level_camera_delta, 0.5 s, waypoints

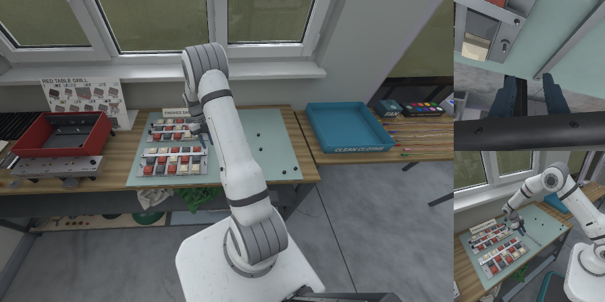R -91 672 566, 26 86 -43, 83 2 56, 33. Base. Head -27 52. Camera 793, 0 79 62, 100 0 0

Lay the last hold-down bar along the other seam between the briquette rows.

R582487497482559490500 B500500500
